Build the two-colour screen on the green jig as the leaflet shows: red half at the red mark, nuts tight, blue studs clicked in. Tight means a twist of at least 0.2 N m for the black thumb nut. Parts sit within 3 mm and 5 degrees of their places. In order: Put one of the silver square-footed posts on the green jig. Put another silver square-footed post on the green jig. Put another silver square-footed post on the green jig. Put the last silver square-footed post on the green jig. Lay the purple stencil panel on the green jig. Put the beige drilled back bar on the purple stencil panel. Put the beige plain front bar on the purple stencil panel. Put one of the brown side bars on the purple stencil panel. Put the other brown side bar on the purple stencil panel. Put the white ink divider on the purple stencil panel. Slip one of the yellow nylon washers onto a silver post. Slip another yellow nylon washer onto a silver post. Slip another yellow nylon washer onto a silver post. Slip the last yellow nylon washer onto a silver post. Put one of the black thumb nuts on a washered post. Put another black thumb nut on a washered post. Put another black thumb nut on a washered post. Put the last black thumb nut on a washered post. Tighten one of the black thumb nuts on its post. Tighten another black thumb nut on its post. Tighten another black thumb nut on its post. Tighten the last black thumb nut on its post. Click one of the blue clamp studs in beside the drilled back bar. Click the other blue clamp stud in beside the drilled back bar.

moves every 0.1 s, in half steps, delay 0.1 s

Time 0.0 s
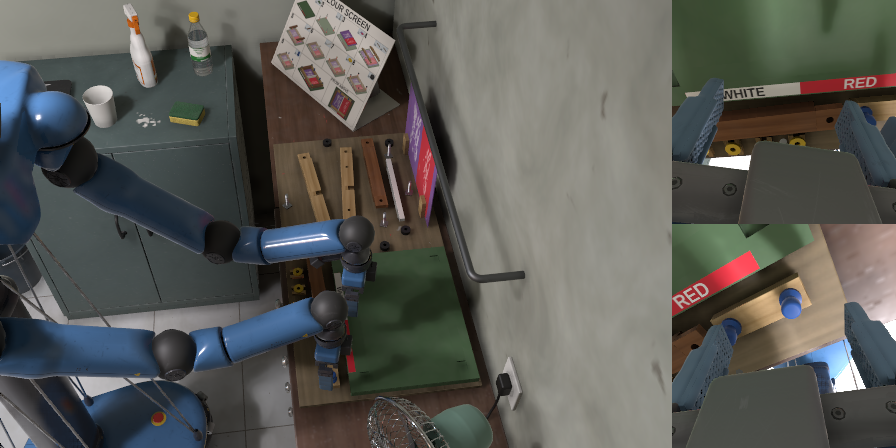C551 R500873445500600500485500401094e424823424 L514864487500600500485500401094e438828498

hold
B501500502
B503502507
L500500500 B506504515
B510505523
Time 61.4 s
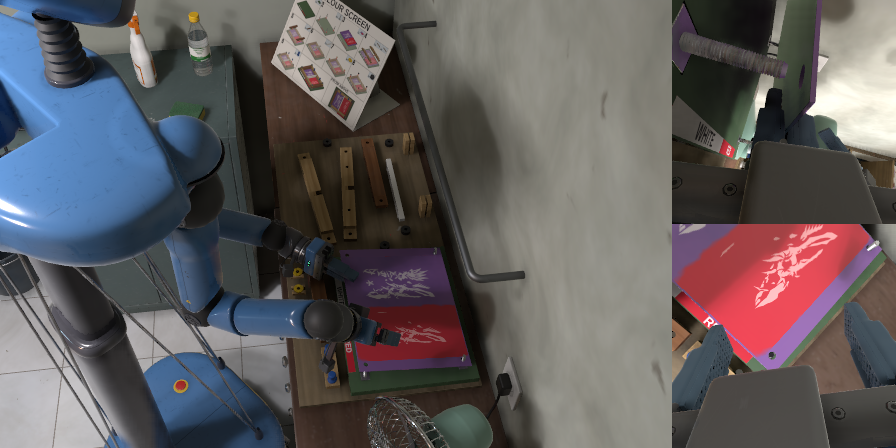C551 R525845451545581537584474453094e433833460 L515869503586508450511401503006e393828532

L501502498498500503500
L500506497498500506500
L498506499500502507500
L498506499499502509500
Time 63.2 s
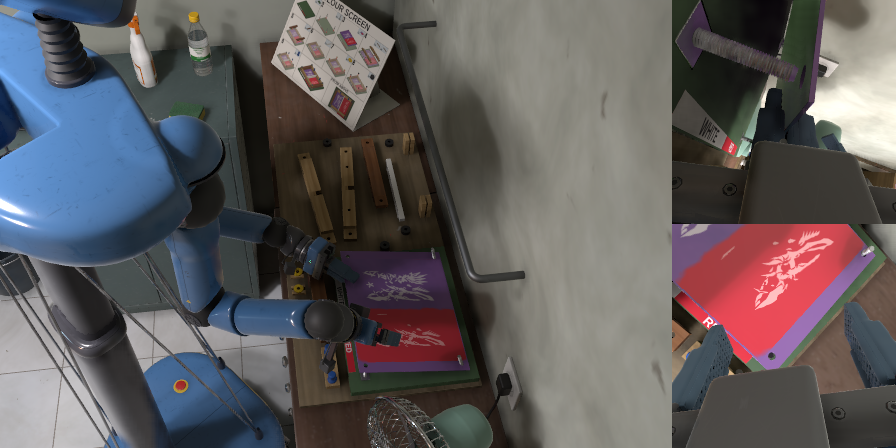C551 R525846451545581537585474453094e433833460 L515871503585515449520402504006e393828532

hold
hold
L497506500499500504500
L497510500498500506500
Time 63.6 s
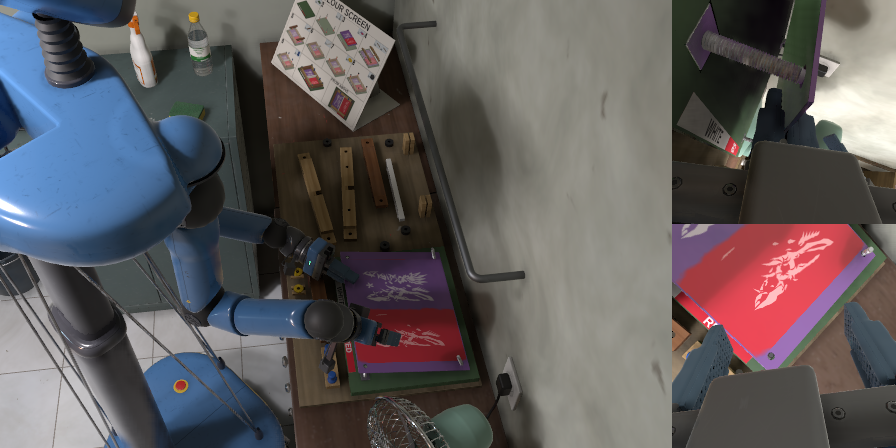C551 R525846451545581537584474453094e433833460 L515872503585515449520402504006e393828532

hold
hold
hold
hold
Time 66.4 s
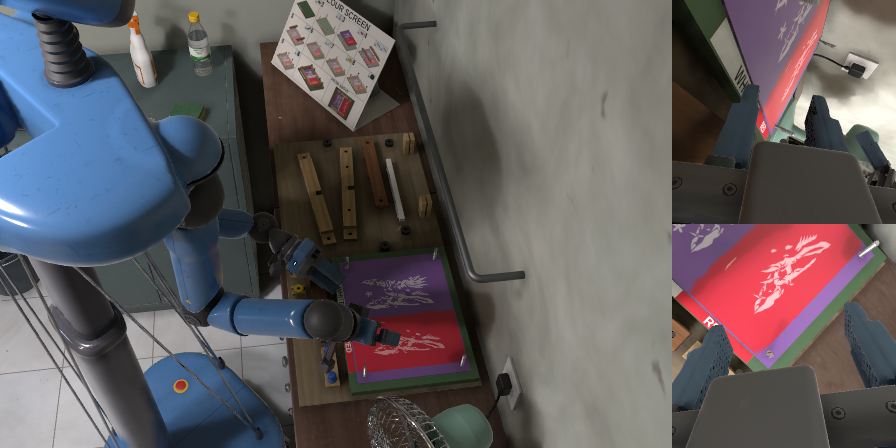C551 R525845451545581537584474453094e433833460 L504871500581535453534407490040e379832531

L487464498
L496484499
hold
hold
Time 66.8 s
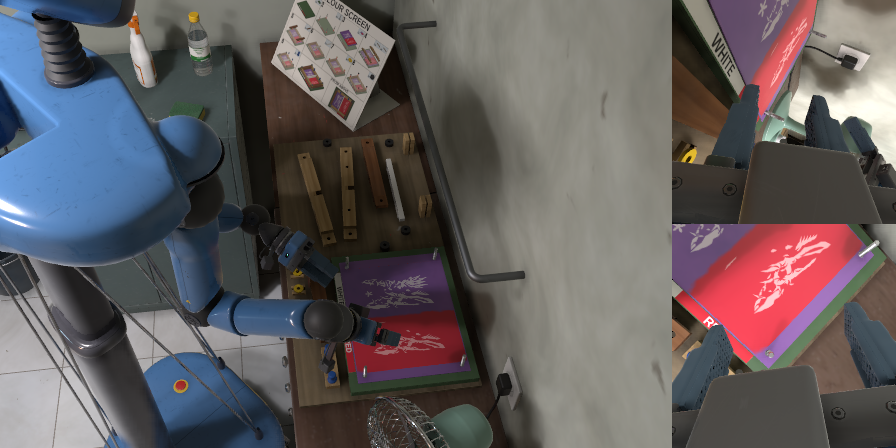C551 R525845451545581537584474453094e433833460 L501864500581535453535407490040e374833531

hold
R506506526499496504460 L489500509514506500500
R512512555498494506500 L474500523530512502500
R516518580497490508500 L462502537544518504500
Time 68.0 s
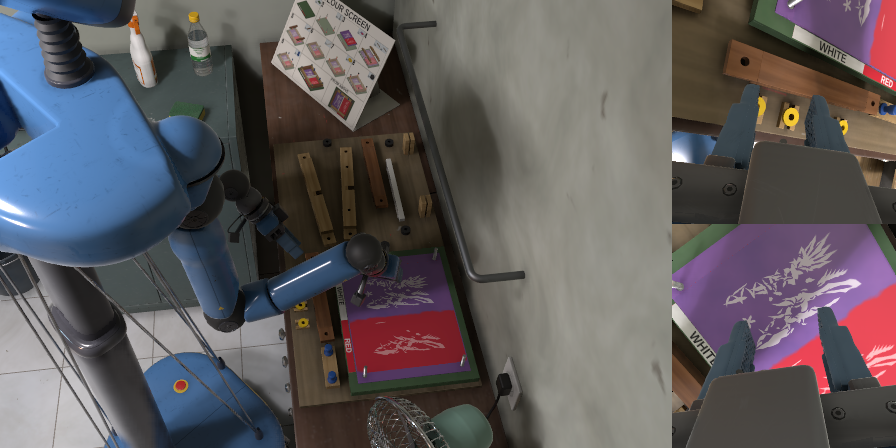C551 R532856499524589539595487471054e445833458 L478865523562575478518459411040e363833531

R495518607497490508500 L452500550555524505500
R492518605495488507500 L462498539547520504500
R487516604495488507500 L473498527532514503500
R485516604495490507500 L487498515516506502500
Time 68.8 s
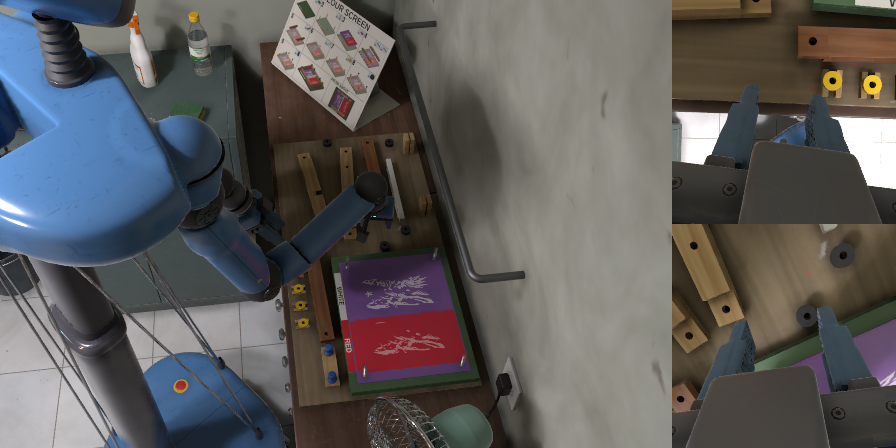C551 R527864545509594533599495488054e462829474 L468865534557582501502500400040e356833531

R465516600495490504500
R462516598495490504500
R460514597495490504500
R457516595495490504500
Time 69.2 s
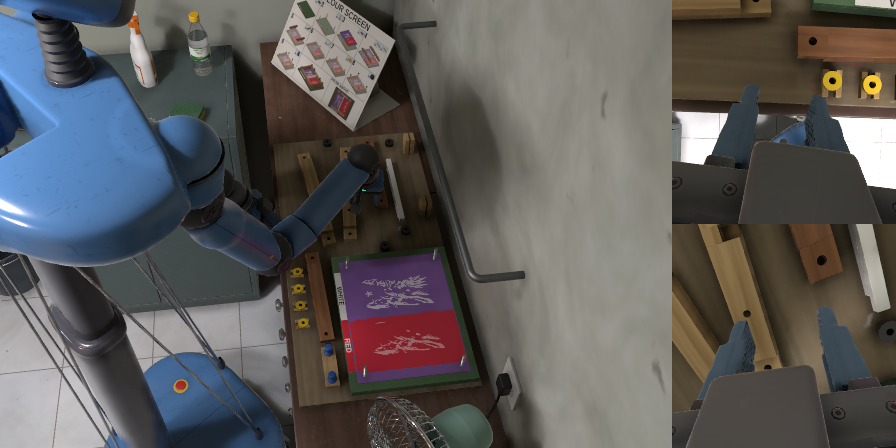C551 R519868568503596529600498496054e467824487 L468865533557582501502500400040e356833531

R456516589496488502500
R462512574498490503500
R473506555499494502500
R486502527
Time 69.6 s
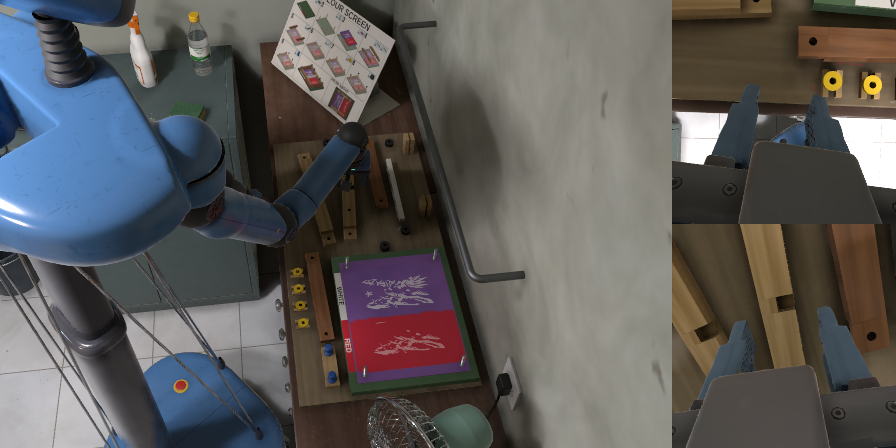C551 R511872586499597526600500504054e469817501 L468865534557582501502500400040e356833531

R495500507500500500500
hold
hold
hold
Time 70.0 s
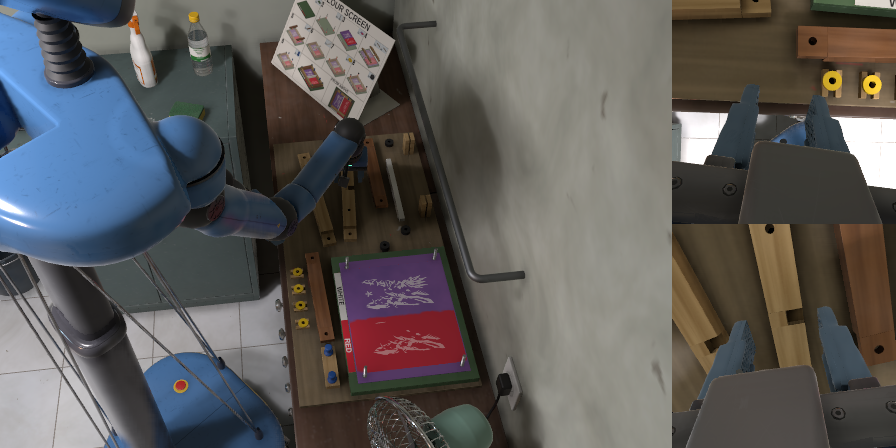C551 R509872588499597526600500504054e469815504 L468865533557582501502500400040e356833531

hold
hold
R502500501 L500502500
hold
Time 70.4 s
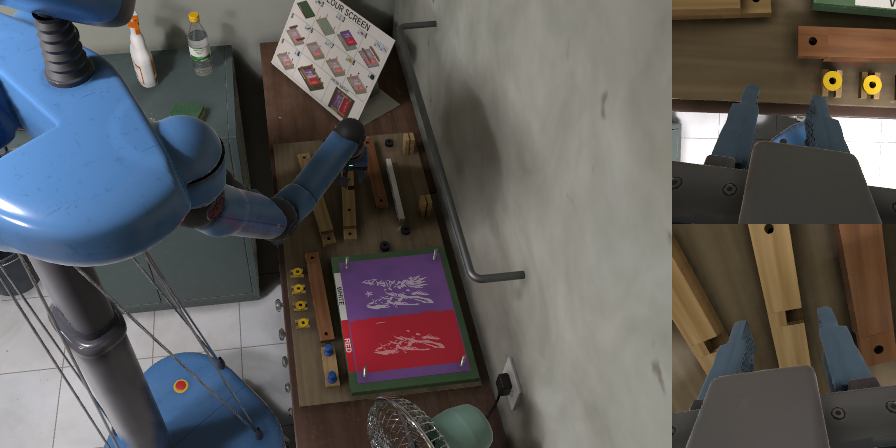C551 R510872588499597526600500504054e469815504 L468865534557582501502499400040e356833531

hold
hold
R500516500
R499532502
R499542502
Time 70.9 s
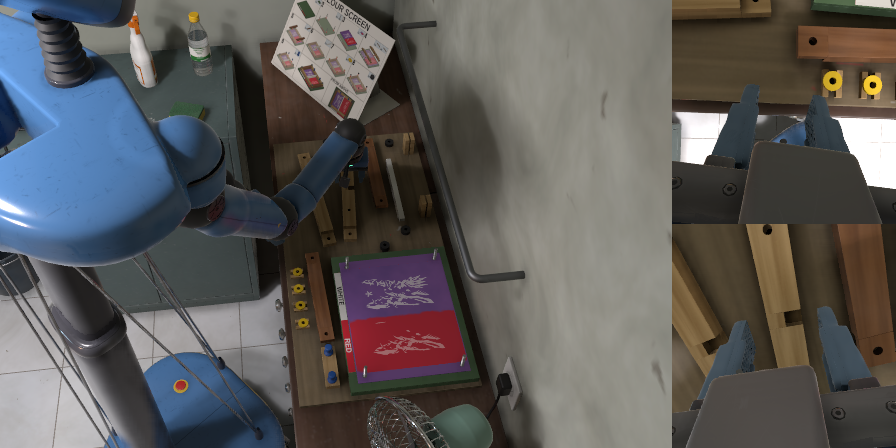C551 R510873588499597526600500504054e469814504 L468865533557582501502499400040e356833531

R499542502
R500538500
R500532500
R498518499
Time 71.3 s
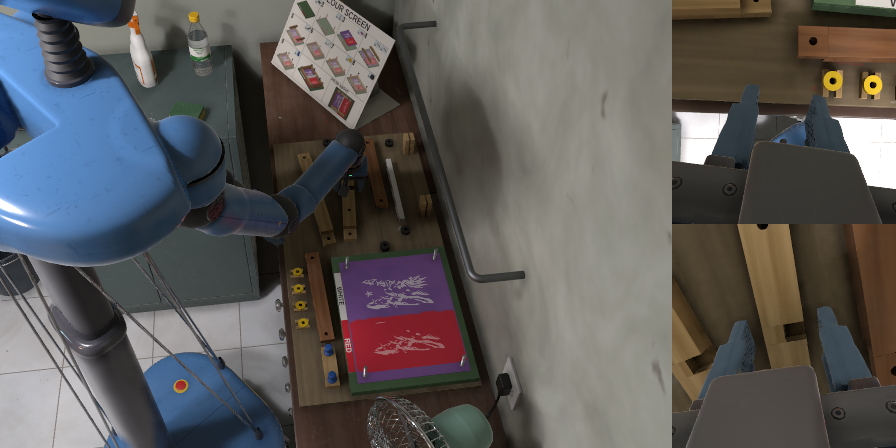C551 R510882588499597526600500504054e470813505 L468865534557582501502499400040e356833531

hold
hold
R500500500500500500473
hold
hold
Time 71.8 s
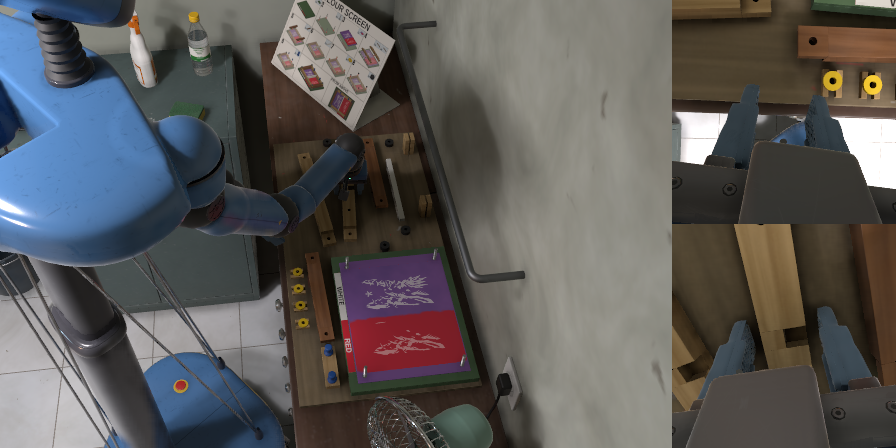C551 R510885588499597526600500504054e470813506 L468865533557582501502499400040e356833531

R500498500
hold
hold
hold
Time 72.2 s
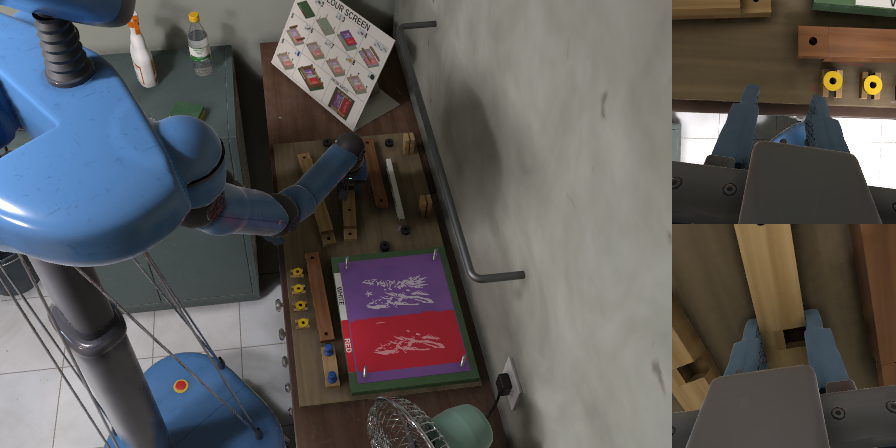C551 R510885588499597526600500504034e470813506 L468865534557582501502499400040e356833531

hold
R500498500500500500490
hold
hold
R498498499
hold
hold
R500498500
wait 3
R500470500
R500438497
R501416491500506500500
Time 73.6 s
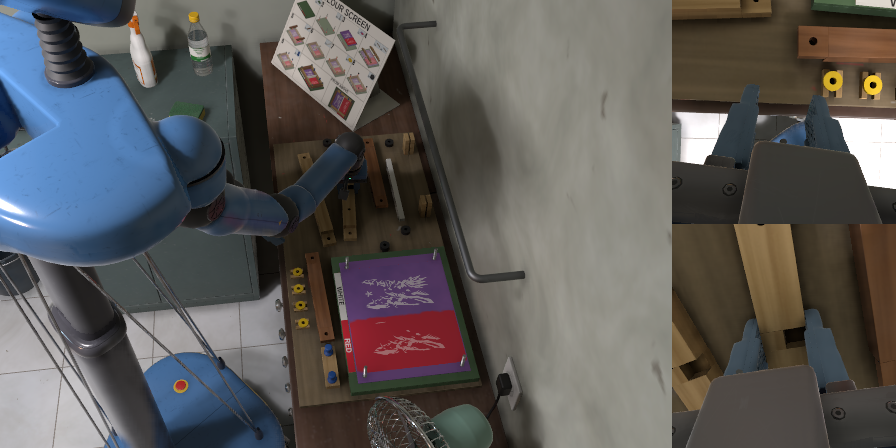C551 R510882588499597526600500504034e470814505 L468865534557582501502499400040e356833531

R505412479499514502500
R510438458499530502500
R514474439499546502500
R517490431499554502500
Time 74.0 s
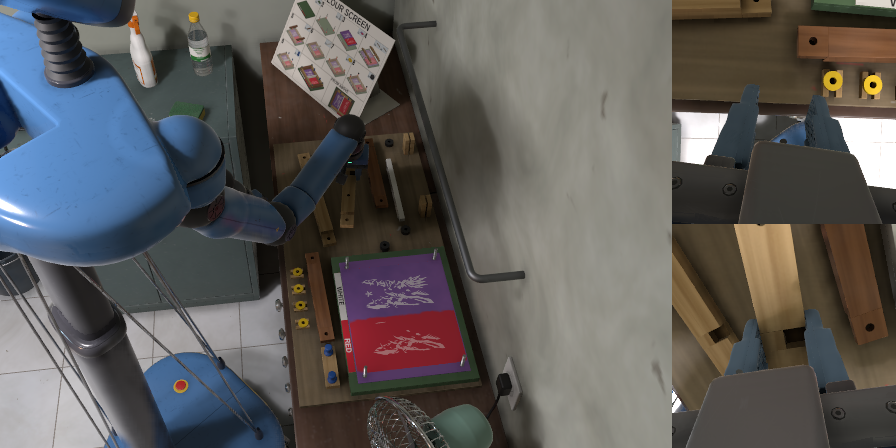C551 R511866584502597526600500492034e468817501 L468865534558582501502499400040e356833531

R521492429499554502500
R521494429497554500500
R520496431496554502500
R523496433499554502500
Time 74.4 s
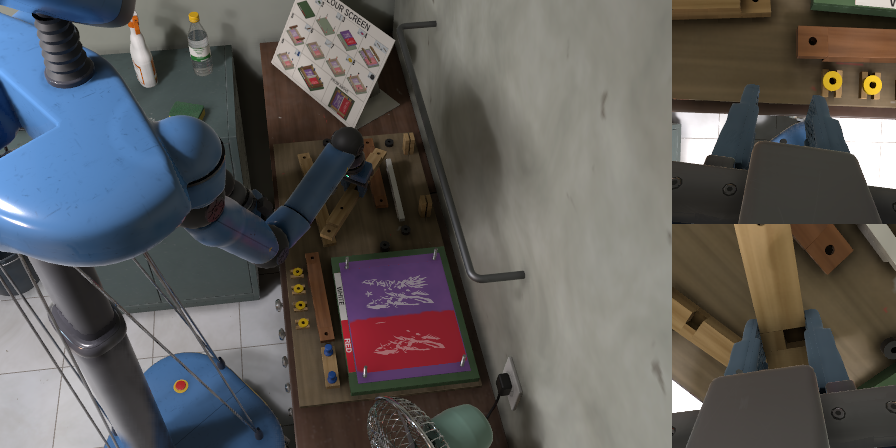C551 R515864568511597522588501452034e464823491 L468865533557582501502499400040e356833531

R524496436499552502500
R526496435497552500500
R529496435497554500500
R531496436499554502500
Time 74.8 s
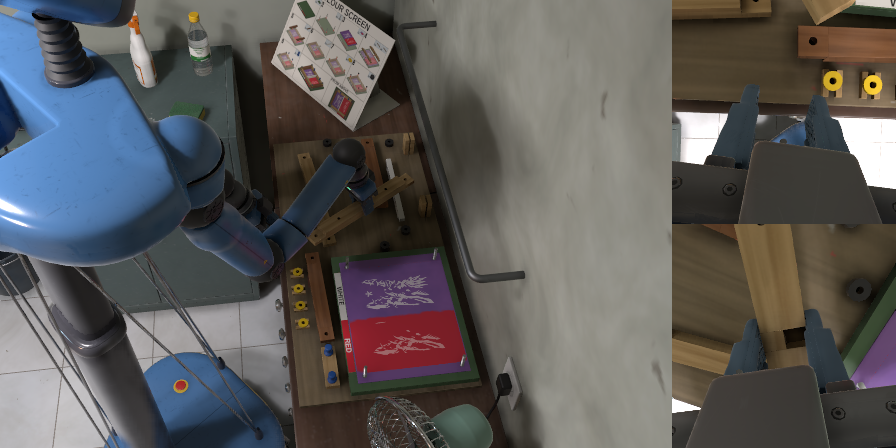C551 R520863553518597515561501421034e462826484 L468865534557582501502499400040e356833531

R530498438500552500500
R531498439498552499500
R532498437497554500500
R534498438497554500500
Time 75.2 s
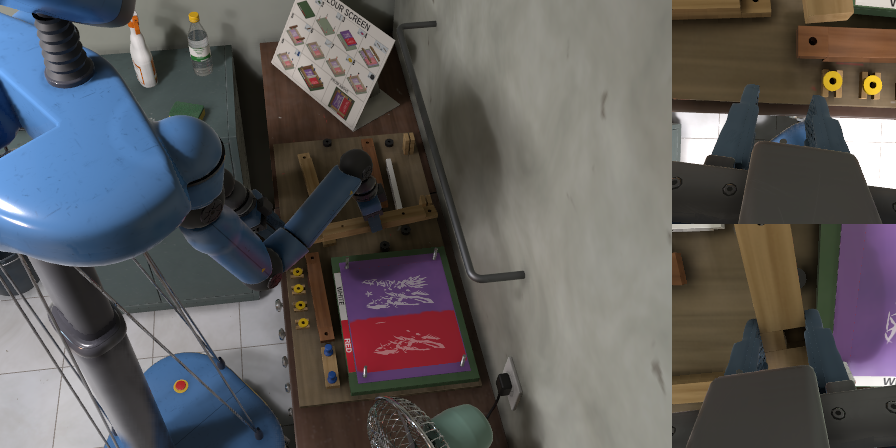C551 R527863539522597506525501403034e462828479 L468865533557582501502499400040e356833531

R537498438498554499500
R539498439498552499500
R539500439498552499500
R540500440498554499500
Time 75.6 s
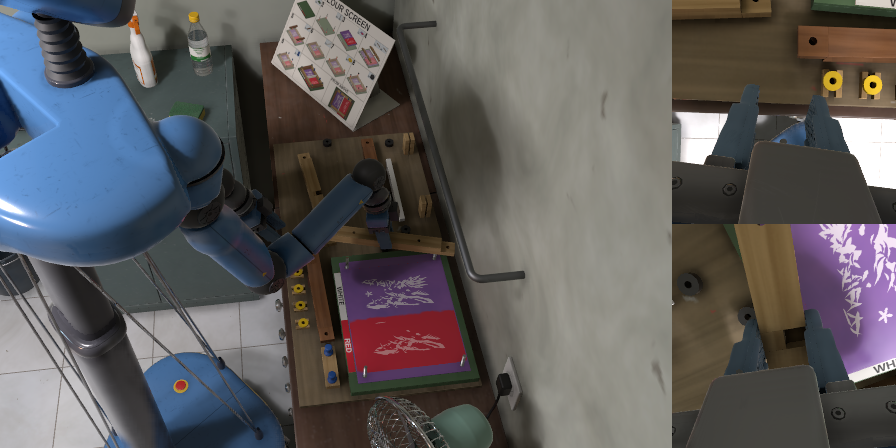C551 R535863526522597496483500401034e464828477 L468865534557582501502499400040e356833531

R542500441498552499500
R545500441498552499500
R546502442498552499500
R549502444498554499500
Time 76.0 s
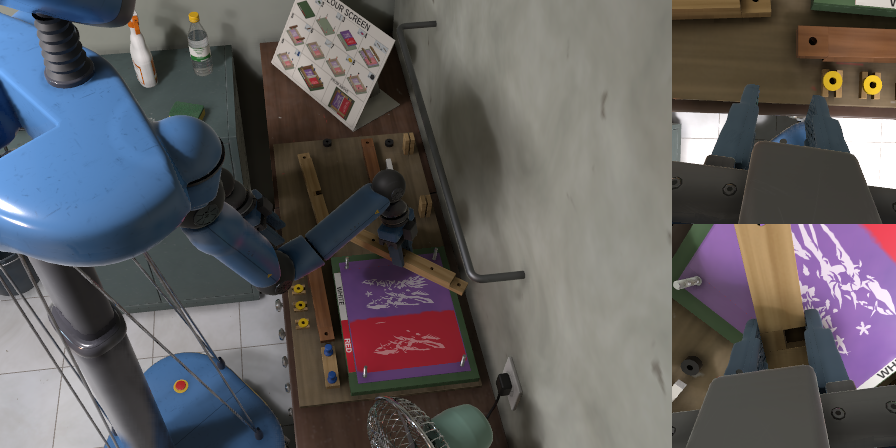C551 R544863512519597486445499416034e470826476 L468865533557582501502499400040e356833531

R553502447500554497500
R555502451500552497500
R558504453498552499500
R561506455498552499500
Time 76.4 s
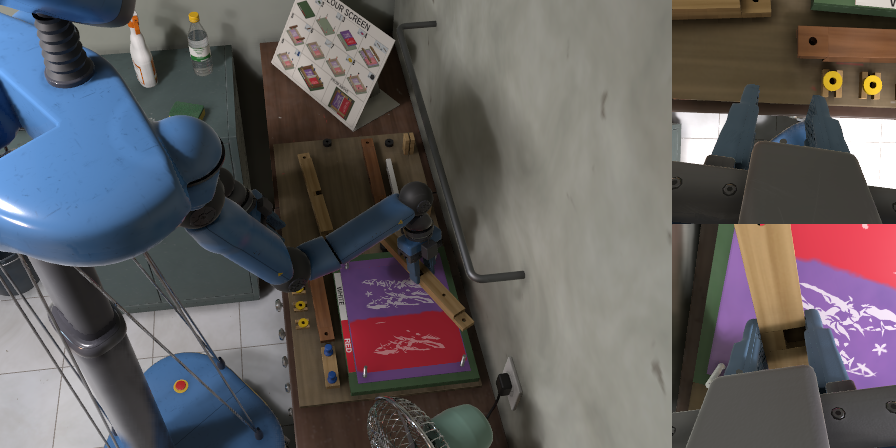C551 R556864500512597479416499446034e479823476 L468865533557582501502499400040e356833531

R562506458500550497500
R549508466500540497500
R533508477500528497500
R515504489500514497500
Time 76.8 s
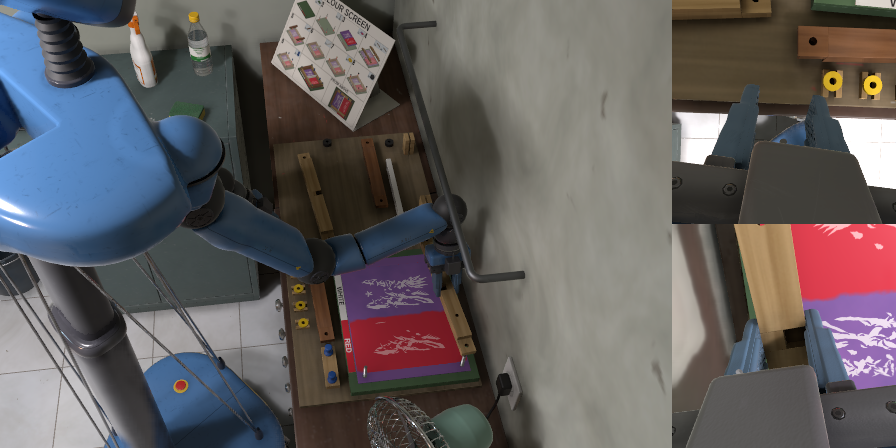C551 R569866491505597475402499480034e492815477 L468865534557582501502499400040e356833531

hold
R497498500500500500500
hold
R500498500
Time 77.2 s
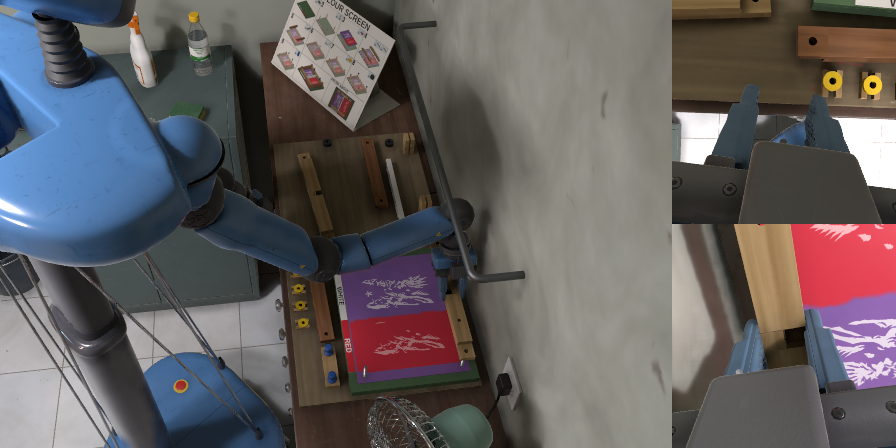C551 R571867490504597475401500486034e494814477 L468865533557582501502499400040e356833531

hold
R500502500
R500506500
R498512499
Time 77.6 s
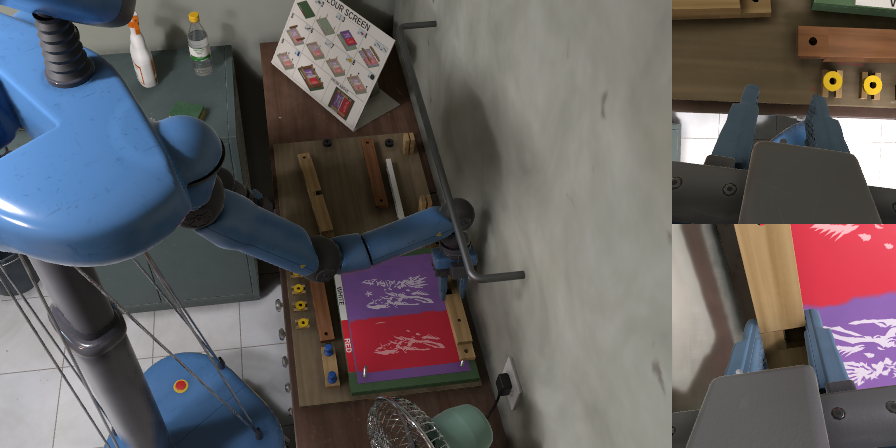C551 R571867490504597475401500486034e494814477 L468865533557582501502499400040e356833531

R498518499
hold
R500502500
hold
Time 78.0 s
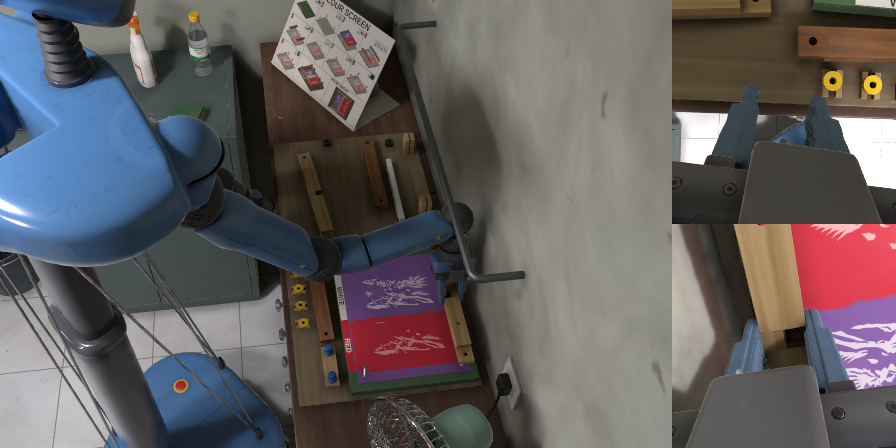C551 R571870489504597474401500486034e494814476 L468865534557582501502499400040e356833531

hold
R499520502
R500540500
R500542500
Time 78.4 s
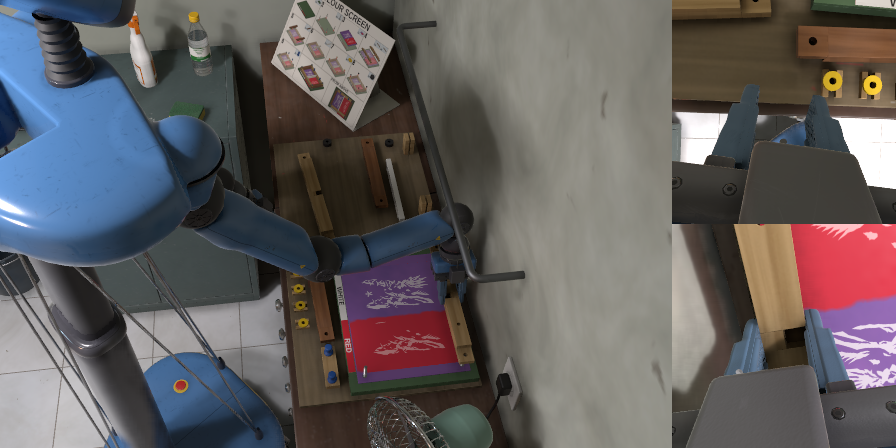C551 R571872490504597475401500486034e494814477 L468865533557582501502499400040e356833531

R502532501500500500514
R500516500
R500502500
hold
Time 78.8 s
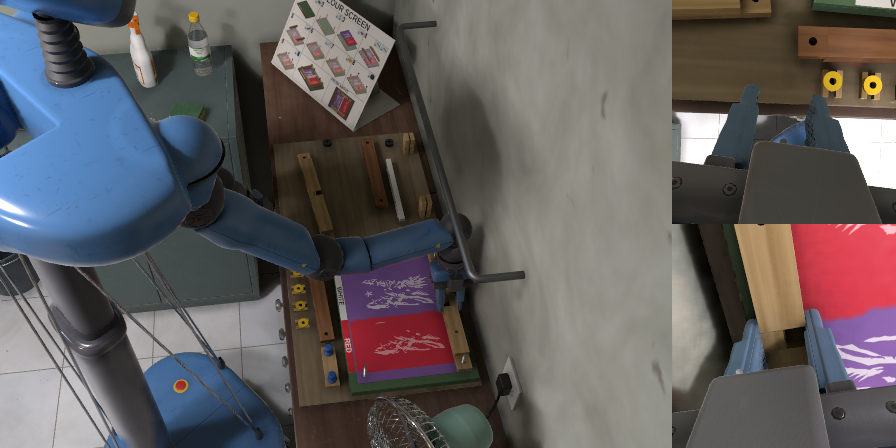C551 R571880490503597474401500486034e495813477 L468865534557582501502499400040e356833531

hold
hold
R499496502 L496500499
R498476503 L480500500
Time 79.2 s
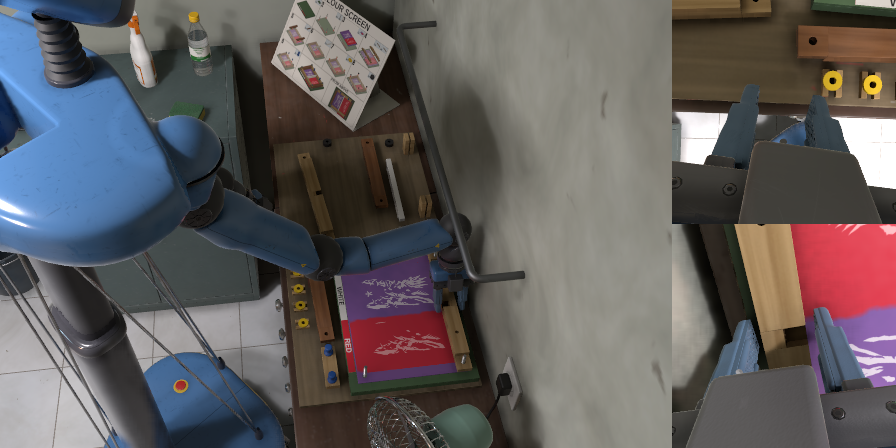C551 R571879490504597474401500486048e495813477 L468865533558582501502499400040e356833531

R490454510503498500500 L461498499
R466458534507498500500 L442498498
R439476562512498504506 L431500497
R428490577514498505500 L440500499
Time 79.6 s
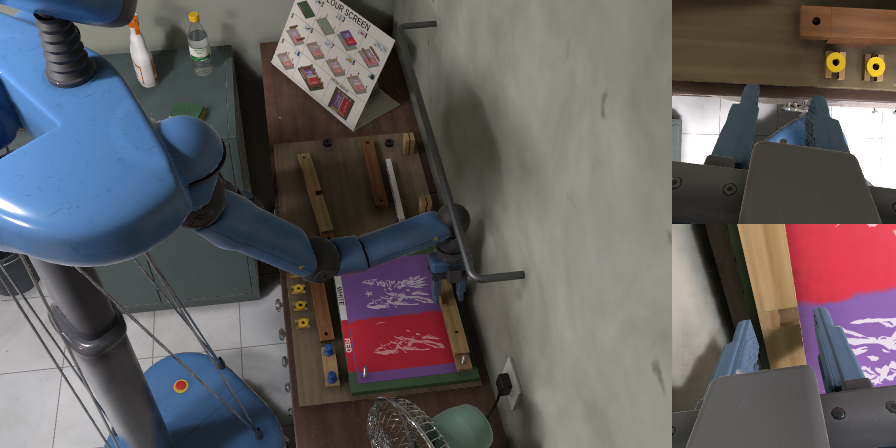C551 R568872493504597477401500485048e491815477 L460865533557582501502500400040e347832531

R429498579515498503500 L456498500
R429504579515498503500 L478500499502502501500
R429504579514496505500
R429504579514496505500 L503500500
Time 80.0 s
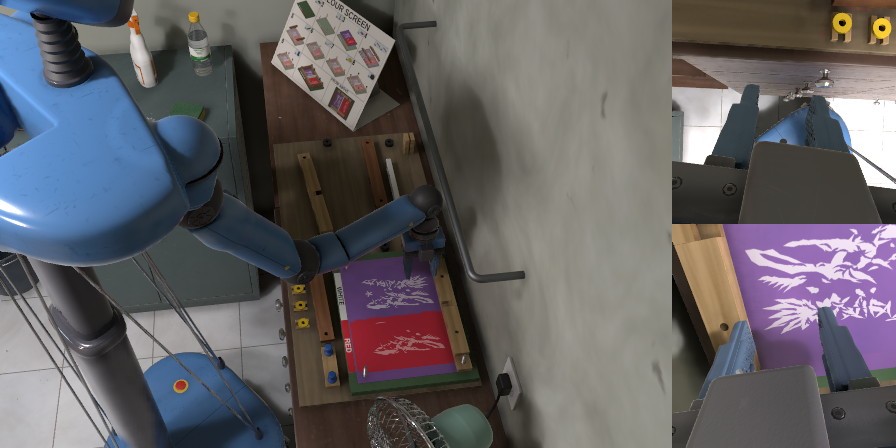C551 R552871511502599488401500484054e481821479 L450865533557582501502500400040e337829531

R429502579517498504500
R427500578517498504500
R426500580515498503500
R428500581515498503500
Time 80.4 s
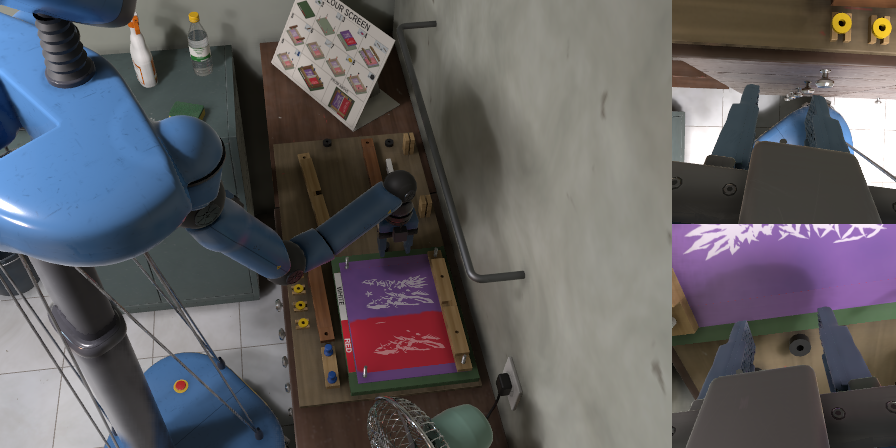C551 R536872528499600499402499481054e473824481 L450865533557582501501500400040e338830531

R429500579515498503500
R429500579517496504500
R428500581517496504500
R429500579515498503500
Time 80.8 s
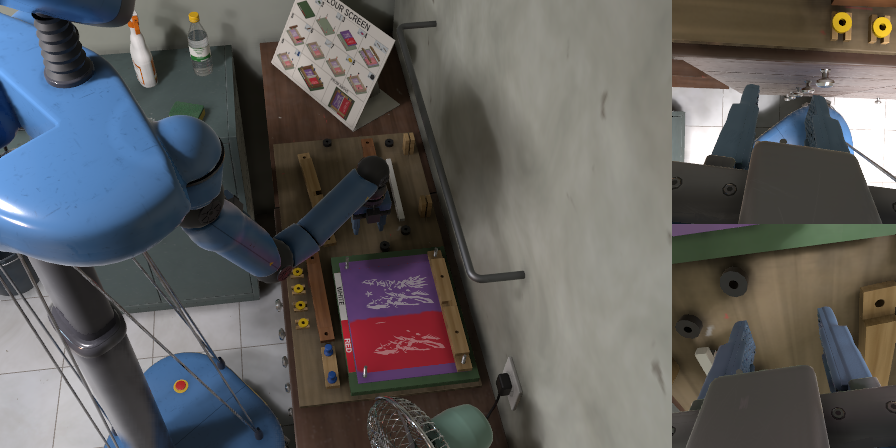C551 R520872546497599510402499479054e467825484 L450865533557582501502500400040e338830531

R429500579515498503500
R428498581517496504500
R429498579517496504500
R430498578515498503500
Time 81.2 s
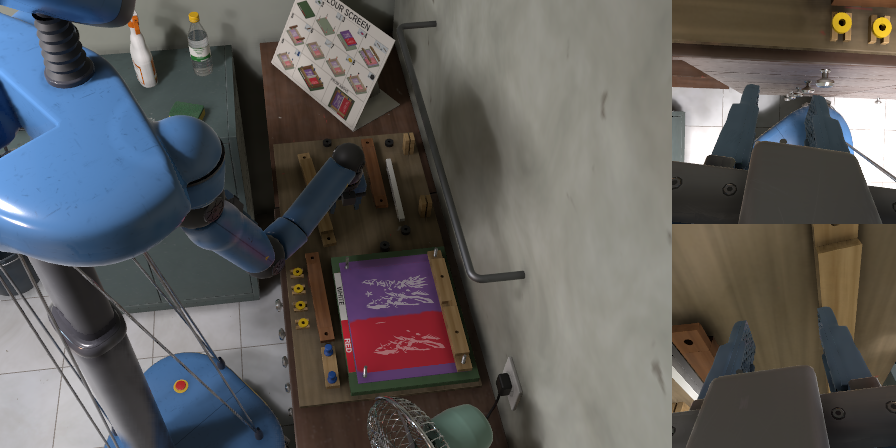C551 R505872564494598521403500477054e462825487 L450865533557582501502500400040e338830531

R431498576515498503500
R443498563513498502500
R459498544510498503500
R479500522
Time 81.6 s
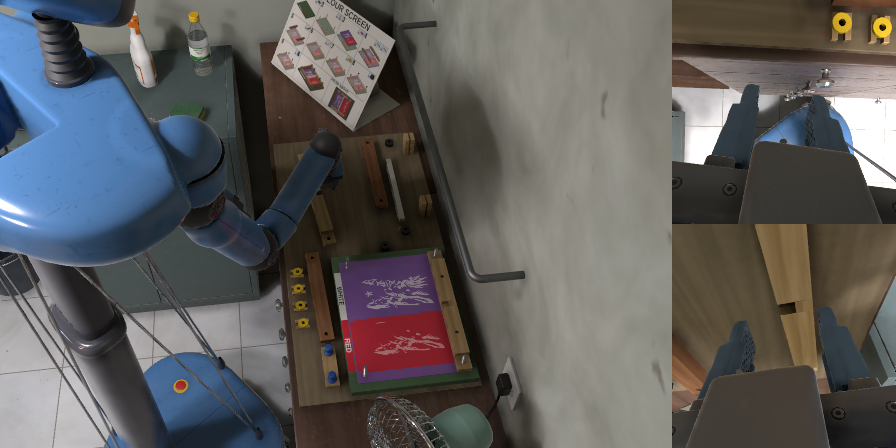C551 R490872580492595531403500475054e459825491 L450865533557582501502500400040e338830531

hold
hold
hold
hold
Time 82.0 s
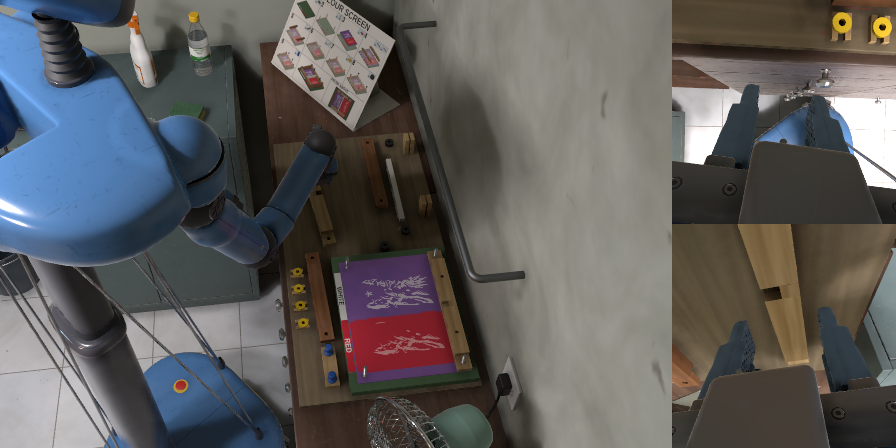C551 R487872583491594533403500475054e458824492 L450865533557582501502500400040e338830531

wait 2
R500500500
hold
R500500500
hold
R500502500
R500516500
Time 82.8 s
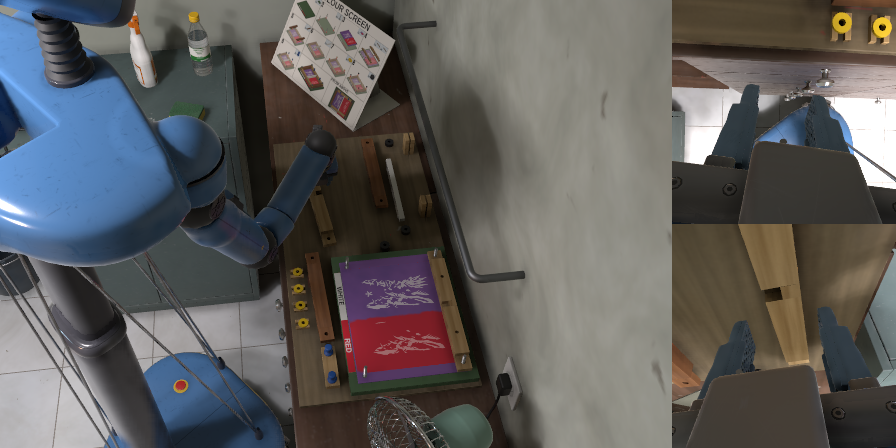C551 R488872583491594533403500475054e458824492 L450865533557582501502500400040e338830531

R498532499
R498540499500502500500
R500542500
R500538500
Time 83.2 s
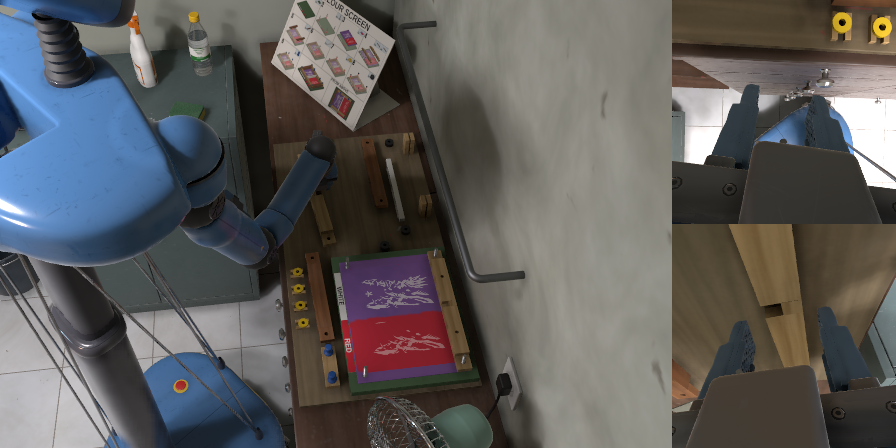C551 R487878583491594533403500475054e458825492 L450865533557582501502500400040e338830531

R500530500
R500516500
hold
hold
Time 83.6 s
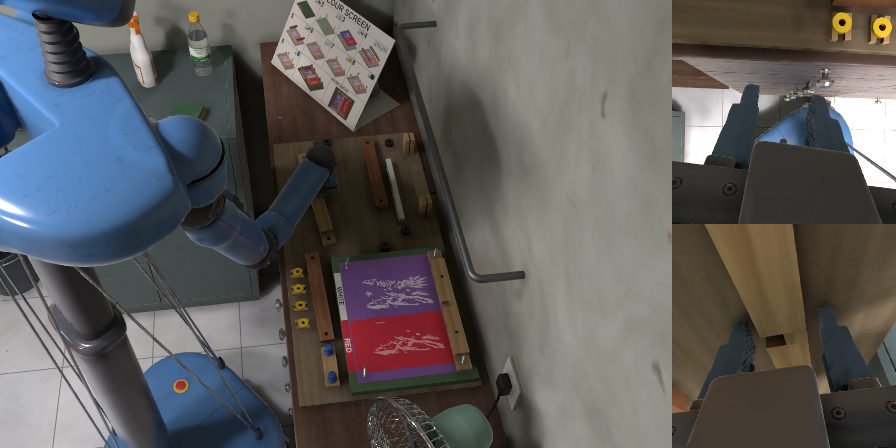C551 R487884583491594533403500475054e458824492 L450865533557582501502500400040e338830531

R500500500500500500473
hold
R500498500
hold
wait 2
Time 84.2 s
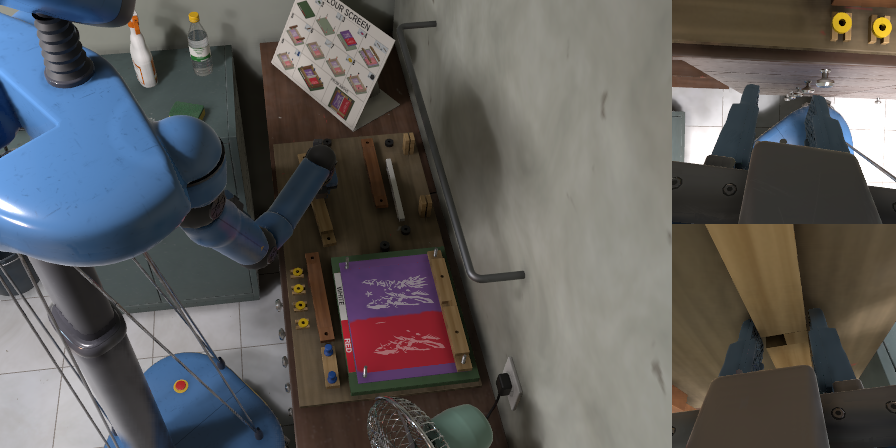C551 R487884583491594533403500475034e458824492 L450865533557582501502500400040e338830531

hold
hold
hold
R500500500500500500490
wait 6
R500472500
R500442497
R503418490
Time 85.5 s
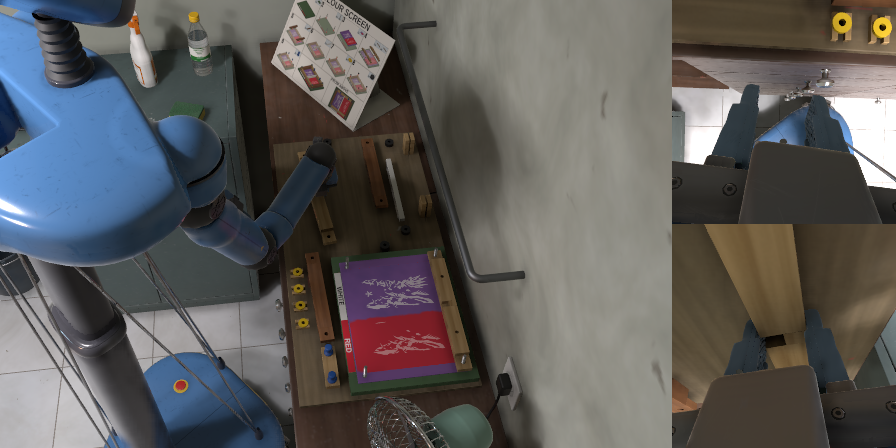C551 R487880583492594533403500475034e458825492 L450865533557582501502500400040e338830531

R506412475
R515440444500502500500
R525478413
R530498396500502500500
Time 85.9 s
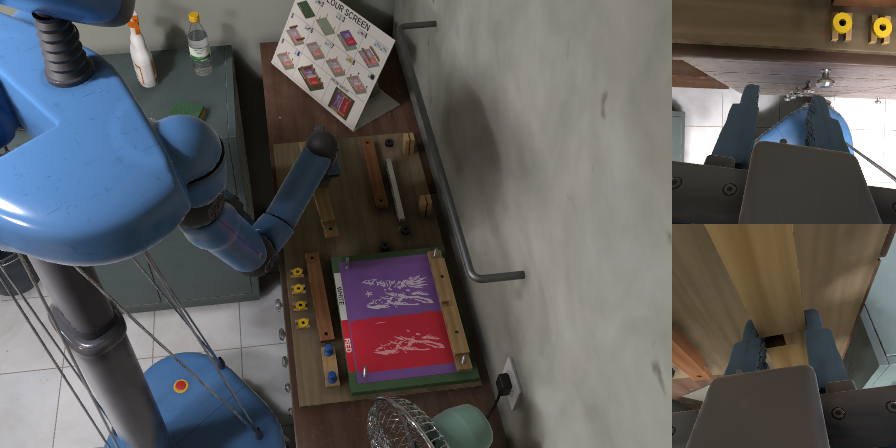C551 R490866574492594534403500476034e457826488 L450865533557582501501500400040e338830531

R529500393500504500500
R528500395499504502500
R530500396497504500500
R530500396498504499500
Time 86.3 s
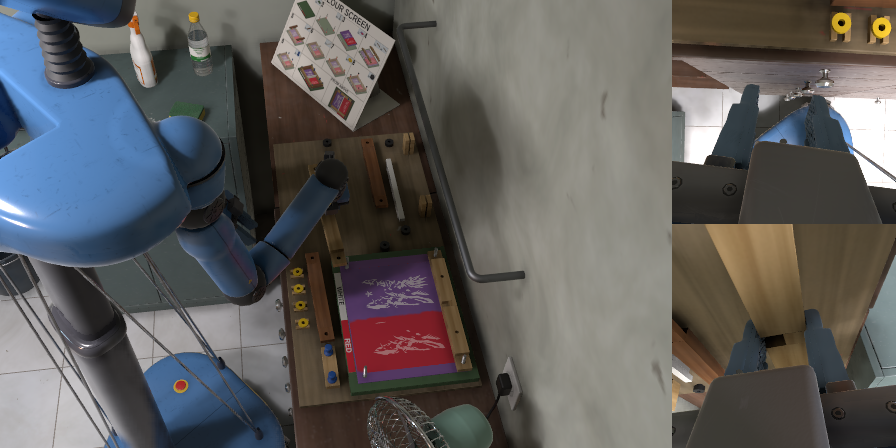C551 R496866551492594534402500479034e453831473 L450865533557582501501500400040e338830531

R528500395
R528502395500502500500
R530502396500504500500
R528500395497504500500
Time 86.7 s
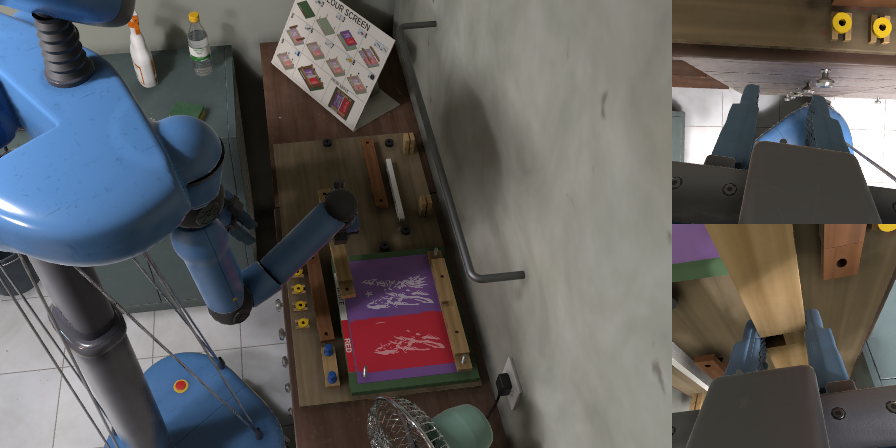C551 R502866528494594534402500481034e447833462 L450865533557582501501500400040e338830531

R528500395497504500500
R530502396
R530502396498504499500
R531500394498504499500
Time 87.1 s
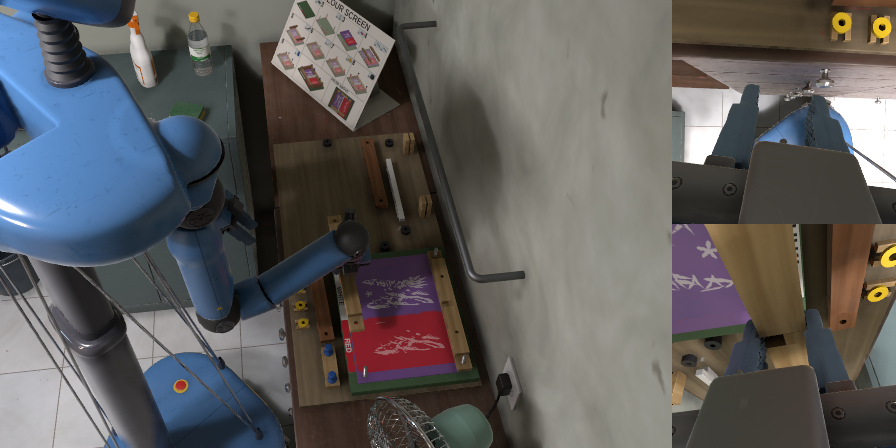C551 R509866505494594534401500483034e441833457 L450865533557582501501500400040e338830531

R528500399
R522504420500502500500
R516508443
R509506470497502500500
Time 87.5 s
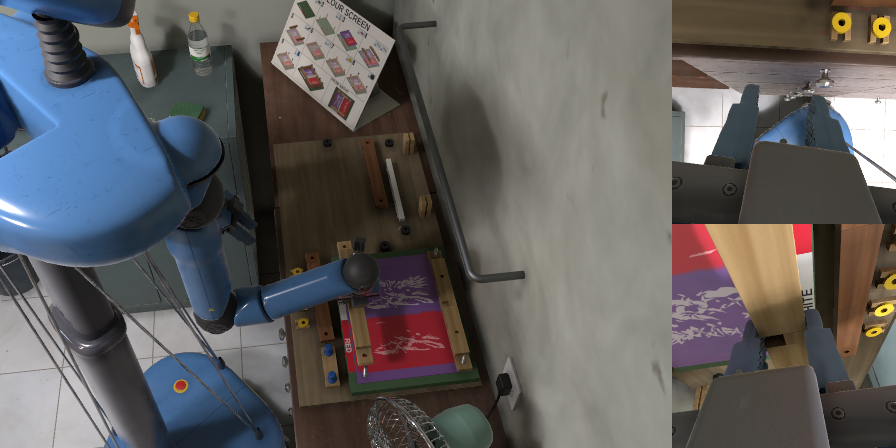C551 R514866486495594535401500485034e440833457 L450865533557582501501500400040e338830531

hold
hold
hold
R500500500
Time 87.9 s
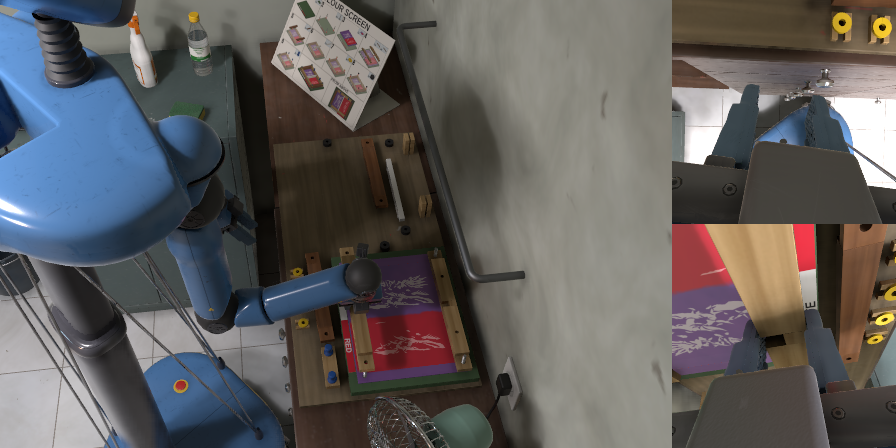C551 R514867484495594534401500486034e441833457 L450865533557582501502500400040e338830531

R501506498
R500514497
R498518499
R500512500
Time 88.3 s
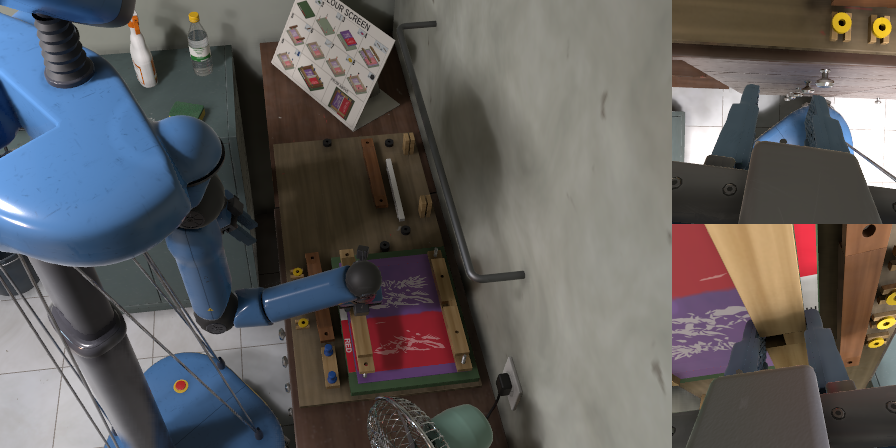C551 R514869484495594534401500486034e440833457 L450865533557582501502500400040e338830531

hold
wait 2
L500500500500498500540
L500500500500498500540
L500500500500500500540
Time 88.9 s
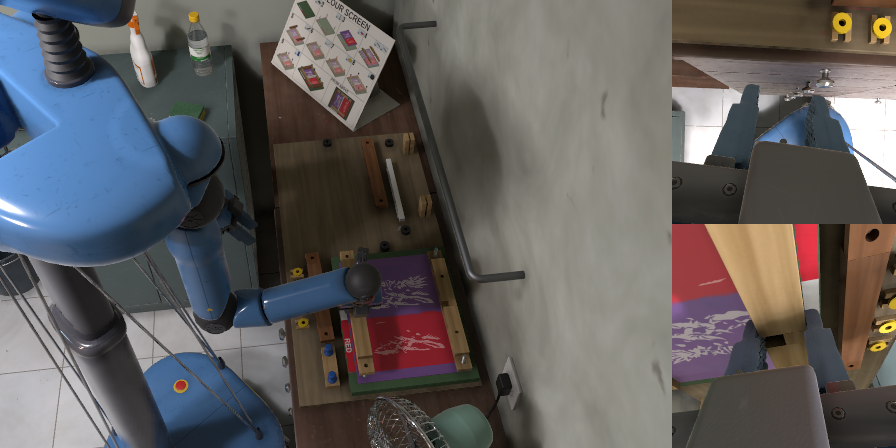C551 R515870484495594534401500486034e440833457 L450865533557582501502500400040e338830531

L500500500500502500540
L500498500500500500540
L500498500500500500536
hold
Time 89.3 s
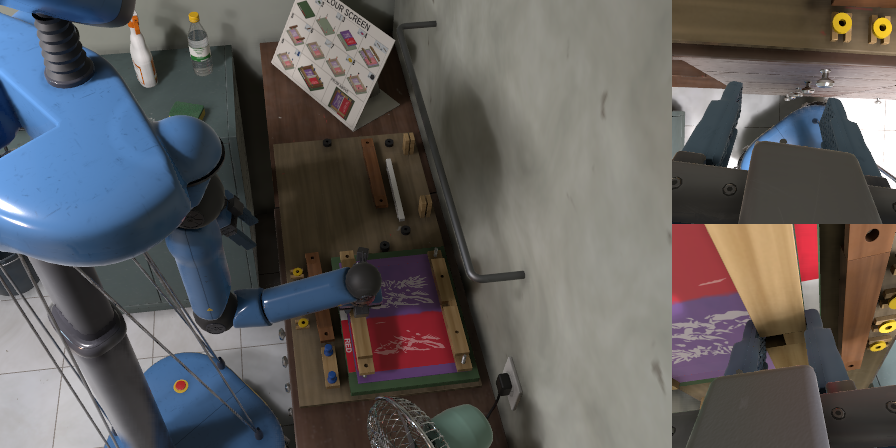C551 R515870484495594534401500486034e440833457 L450865533557582501502500400073e338830531

hold
hold
hold
hold
